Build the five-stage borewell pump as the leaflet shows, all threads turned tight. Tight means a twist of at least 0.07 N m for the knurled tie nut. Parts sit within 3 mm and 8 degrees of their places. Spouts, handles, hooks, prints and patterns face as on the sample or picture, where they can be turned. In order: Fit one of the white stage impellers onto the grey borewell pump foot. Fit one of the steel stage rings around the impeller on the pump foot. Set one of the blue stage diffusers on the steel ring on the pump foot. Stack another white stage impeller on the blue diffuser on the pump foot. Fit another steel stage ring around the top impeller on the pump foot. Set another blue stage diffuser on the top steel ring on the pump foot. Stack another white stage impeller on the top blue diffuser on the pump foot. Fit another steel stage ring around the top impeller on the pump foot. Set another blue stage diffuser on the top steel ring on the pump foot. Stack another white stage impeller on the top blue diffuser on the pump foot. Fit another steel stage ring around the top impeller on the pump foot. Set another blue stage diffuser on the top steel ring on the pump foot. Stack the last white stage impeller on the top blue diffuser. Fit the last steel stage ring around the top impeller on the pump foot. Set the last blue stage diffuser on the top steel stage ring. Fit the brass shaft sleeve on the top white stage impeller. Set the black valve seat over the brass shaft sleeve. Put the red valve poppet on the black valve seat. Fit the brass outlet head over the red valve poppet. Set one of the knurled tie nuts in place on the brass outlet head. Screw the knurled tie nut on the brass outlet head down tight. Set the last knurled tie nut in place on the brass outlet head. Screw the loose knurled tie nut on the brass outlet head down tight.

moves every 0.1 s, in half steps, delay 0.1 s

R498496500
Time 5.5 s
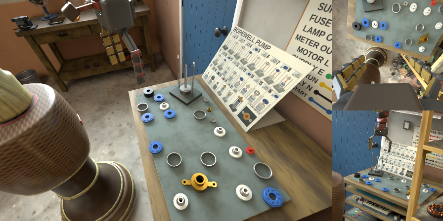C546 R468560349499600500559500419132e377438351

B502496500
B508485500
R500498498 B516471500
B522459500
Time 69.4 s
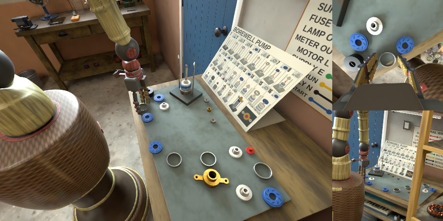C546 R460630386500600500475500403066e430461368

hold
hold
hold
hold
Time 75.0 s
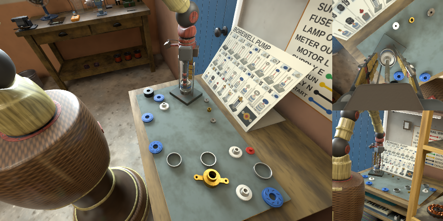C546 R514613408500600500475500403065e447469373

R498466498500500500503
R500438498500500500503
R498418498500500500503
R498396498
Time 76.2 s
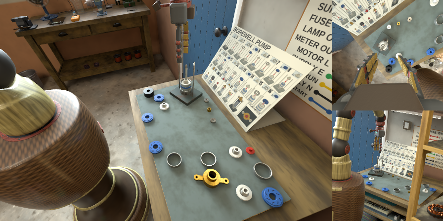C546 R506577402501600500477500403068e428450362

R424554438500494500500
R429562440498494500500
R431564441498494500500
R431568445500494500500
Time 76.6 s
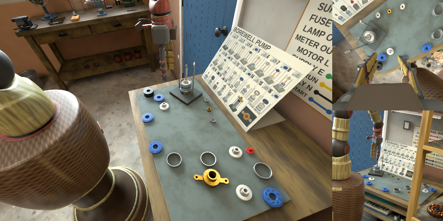C546 R493587391500600500481500402068e421447357

R431572445500494500500
R433574445498494500500
R438574448498494500500
R443574454500494500500
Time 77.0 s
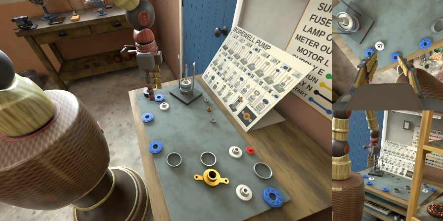C546 R477605378500600500486500401068e420449355

R452572461500496500500
R465564471
R477554481500498500500
R489538492
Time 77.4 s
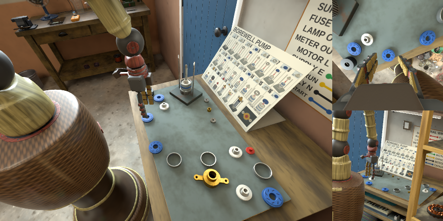C546 R468620371500600500489500401068e426454355

R495524497
R498510498
R498502498
hold
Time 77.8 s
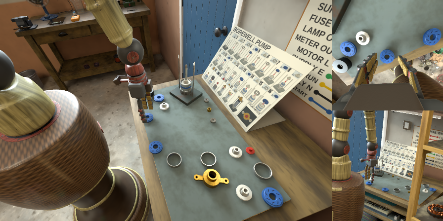C546 R467625370500600500489500401068e430458356

hold
R500508500
R502520502
R500526502
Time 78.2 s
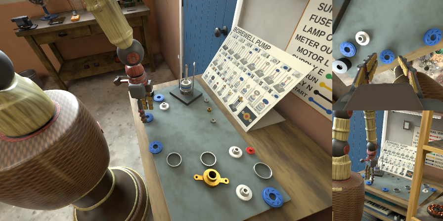C546 R467626370500600500489500401068e431458357

R500522500
R498510498500500500500
hold
R498496498
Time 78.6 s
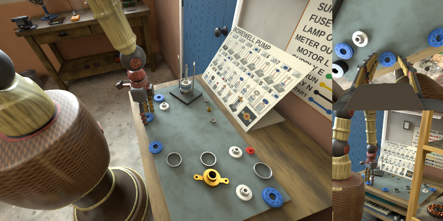C546 R467630371500600500489500401068e434462358

hold
R498498498500500500480
hold
hold
hold
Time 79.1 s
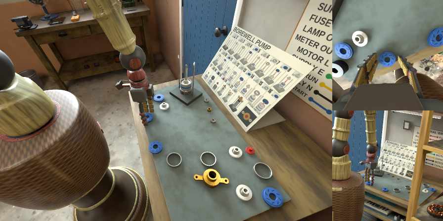C546 R467630370500600500489500401068e434462358

hold
hold
hold
hold
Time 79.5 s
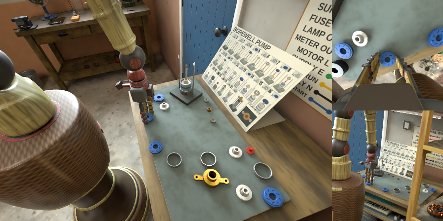C546 R467630370500600500489500401052e434462358

R500496500
R500484500
R500470500
R507448507500502500500
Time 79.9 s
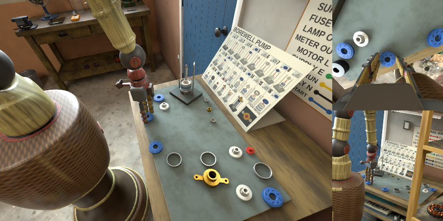C546 R467629371500600500489500401052e434461358

R519432517
R537418529500504500500
R548416537500504500500
R555416545500506502500
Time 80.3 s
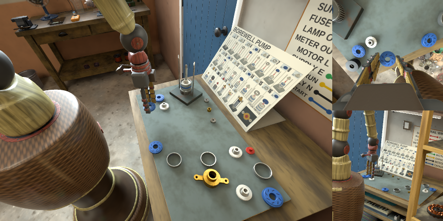C546 R473614375501600500487500401052e426454356

R557420546500506502500
R559422546500506500500
R557424546502506500500
R560426548502506500500
